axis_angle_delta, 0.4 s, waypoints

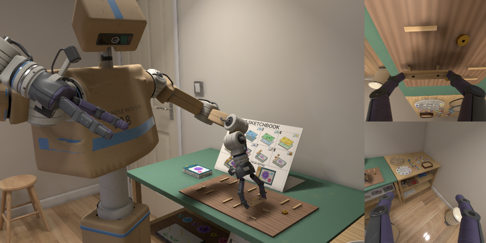R 319 -413 481, 80 28 -53, 40 -91 13, 126, tips 0 -74 146, 0 74 147. L 446 262 58, 38 -19 -91, 47 88 1, 85, tips 0 52 146, 0 -50 147. Base. Camera 638 -857 597, -39 90 -20, 92 39 -3

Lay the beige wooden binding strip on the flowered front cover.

right position: -0.1 0.1 0.0; rotation: -0.74 -0.63 -0.22 0.1
left position: -11.9 10.8 1.8; rotation: -0.68 0.11 -0.72 0.6; gripper: 7.0; thumb: 0.0 -1.0 0.0; index: 0.0 1.4 -0.1
